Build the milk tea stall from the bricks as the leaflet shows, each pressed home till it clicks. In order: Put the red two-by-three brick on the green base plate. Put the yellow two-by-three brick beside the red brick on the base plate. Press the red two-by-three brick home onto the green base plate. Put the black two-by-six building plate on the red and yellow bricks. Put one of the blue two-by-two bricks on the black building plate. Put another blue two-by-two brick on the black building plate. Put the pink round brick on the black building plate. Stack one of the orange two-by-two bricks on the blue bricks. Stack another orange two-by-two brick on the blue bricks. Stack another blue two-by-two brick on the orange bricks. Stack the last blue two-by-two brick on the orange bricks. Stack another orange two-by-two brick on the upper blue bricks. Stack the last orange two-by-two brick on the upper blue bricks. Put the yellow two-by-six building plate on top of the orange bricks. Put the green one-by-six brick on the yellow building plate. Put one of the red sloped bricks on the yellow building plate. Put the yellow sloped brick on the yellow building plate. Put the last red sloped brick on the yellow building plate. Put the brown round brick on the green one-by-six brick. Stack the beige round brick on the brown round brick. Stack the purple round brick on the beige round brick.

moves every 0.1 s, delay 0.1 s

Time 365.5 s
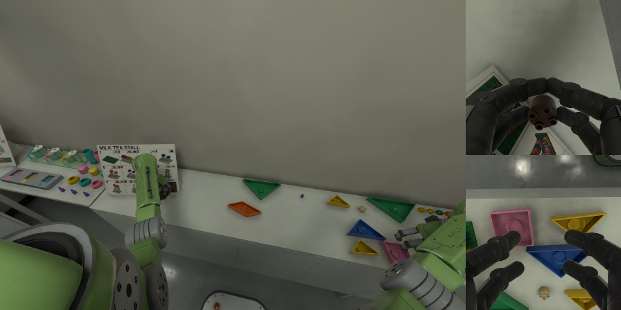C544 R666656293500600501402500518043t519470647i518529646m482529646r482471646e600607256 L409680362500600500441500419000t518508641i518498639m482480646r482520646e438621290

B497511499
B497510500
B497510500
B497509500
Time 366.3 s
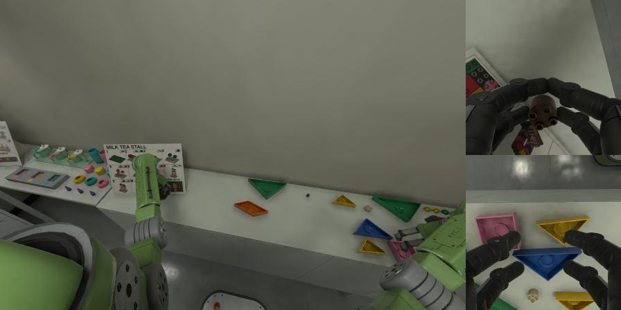C544 R666656293500600501402500518043t519470647i518529646m482529646r482471646e600607256 L409680362500600500441500419000t518508641i518498639m482480646r482520646e438621290

B498506500
B498505500
B499504500
hold
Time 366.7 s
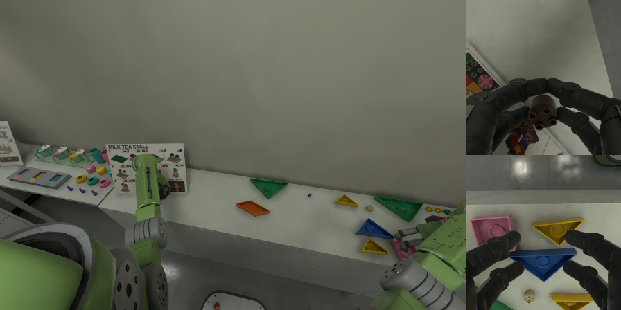C544 R666656293500600501402500518043t519470647i518529646m482529646r482471646e600607256 L409680362500600500441500419000t518508641i518498639m482480646r482520646e438621290

hold
B500501500
B499503500
B499504500
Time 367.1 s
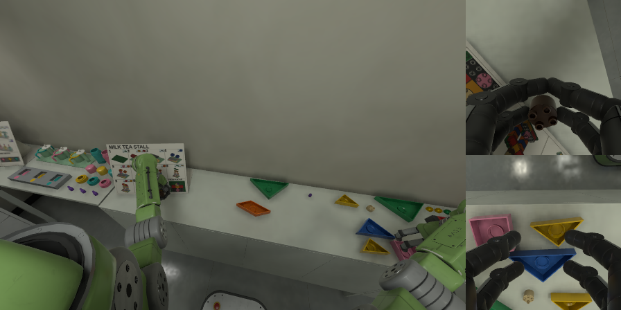C544 R666656293500600501402500518043t519470647i518529646m482529646r482471646e600607256 L409680362500600500441500419000t518508641i518498639m482480646r482520646e438621290

B498506500
B498508500
B497509500
B497509500
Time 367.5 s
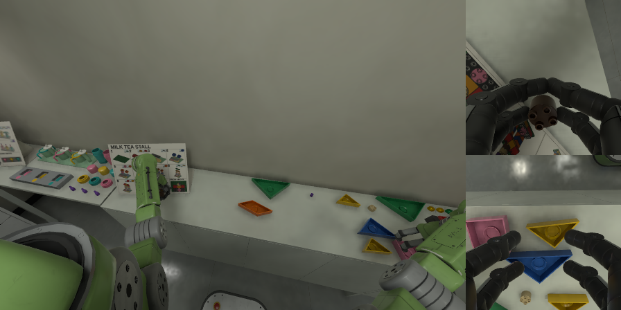C544 R666656293500600501402500518043t519470647i518529646m482529646r482471646e600607256 L409680362500600500441500419000t518508641i518498639m482480646r482520646e438621290

B497509500
B498509500
B498507500
B498505500
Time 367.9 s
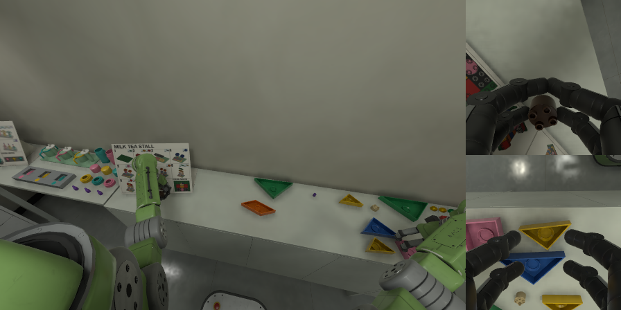C544 R666656293500600501402500518043t519470647i518529646m482529646r482471646e600607256 L409680362500600500441500419000t518508641i518498639m482480646r482520646e438621290

hold
hold
hold
hold
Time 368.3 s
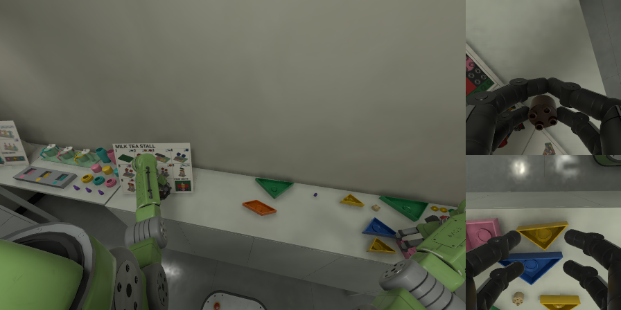C544 R666656293500600501402500518043t519470647i518529646m482529646r482471646e600607256 L409680362500600500441500419000t518508641i518498639m482480646r482520646e438621290

hold
hold
hold
hold
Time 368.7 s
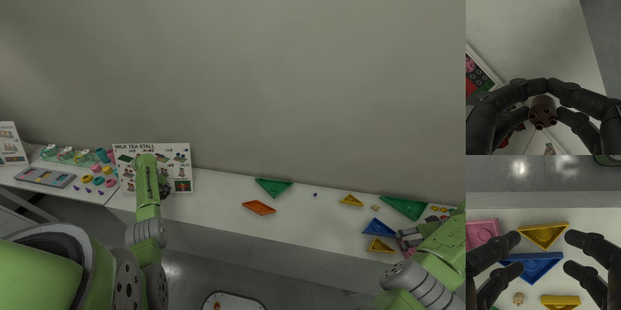C544 R666656293500600501402500518043t519470647i518529646m482529646r482471646e600607256 L409680362500600500441500419000t518508641i518498639m482480646r482520646e438621290

hold
hold
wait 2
L509499497500495500500
L519498495500490500500
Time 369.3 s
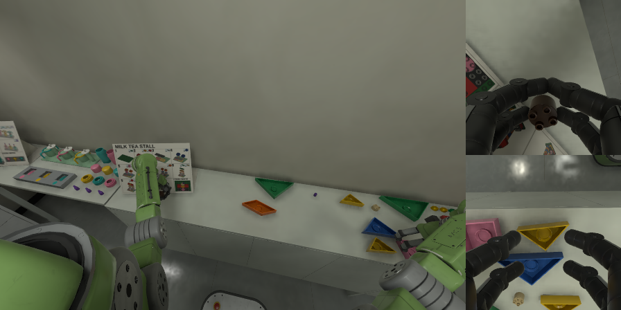C544 R666656293500600501402500518043t519470647i518529646m482529646r482471646e600607256 L409680362500600500441500419000t518508641i518498639m482480646r482520646e438621290

L532497493500482500500
L541496491500475500500
L549495489500470499500
L554495488500466499500
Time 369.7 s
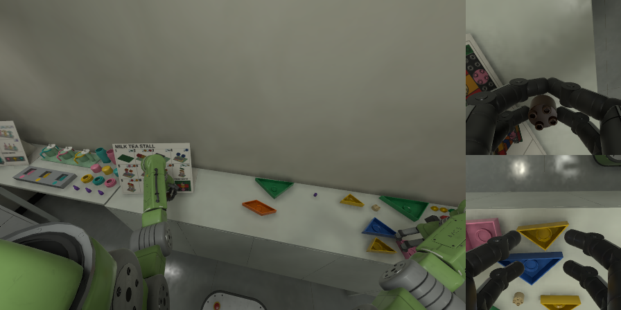C544 R666656293500600501402500518043t519470647i518529646m482529646r482471646e600607256 L421679360499600500462500407000t518508641i518498639m482480646r482520646e444622285

L556496488500465499500
L556496488500465499500
L555496488500464499500
L554496488499465499500
